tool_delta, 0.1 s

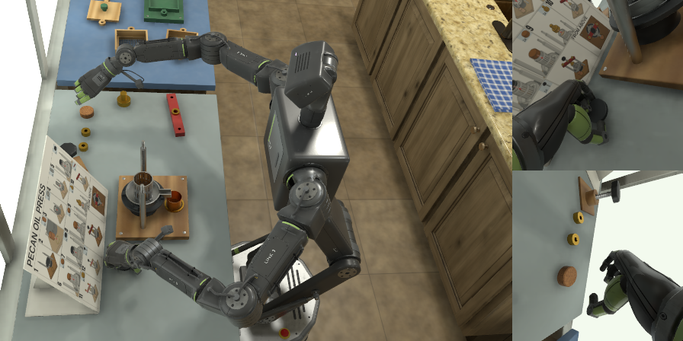R -403 1362 1389, -58 78 25, -40 0 -92, 33, tips 15 14 109, 15 80 110, 6 44 74, -10 41 66, -21 39 59. L -175 1451 796, 0 100 1, 84 0 -55, 29, tips 16 -17 107, 16 -78 108, 6 -43 74, -10 -40 66, -22 -39 60. Base. Camera 1447, 11 77 63, 99 -15 0

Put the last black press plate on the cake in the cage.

R500500500500500500501t500500500i500500500m500500499r500500500l500499499 L499500503500500500485t500493499i501508499m500500497r500500497l501500497 B500500500
